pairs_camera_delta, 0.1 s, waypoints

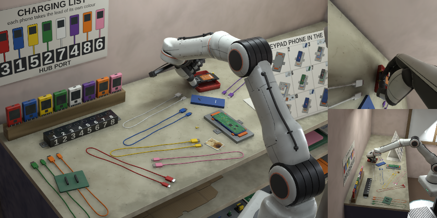R 121 -105 2124, 47 65 60, -12 -62 77, 0, tips 25 53 155, 27 76 157, 9 62 98, -14 58 87, -31 57 78. Camera 1139, 8 -82 -57

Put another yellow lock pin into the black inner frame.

position x=+0 y=+0 z=+0 rotation rx=-0.5 ry=+0.3 rz=+0.7 grip=+4 thumb thumb_x=+0 thumb_y=-4 thumb_z=+0 index index_x=-1 index_y=+8 index_z=+0 middle middle_x=+0 middle_y=-1 middle_z=+4 ring ring_x=+0 ring_y=+0 ring_z=+2 little little_x=+0 little_y=+0 little_z=+2
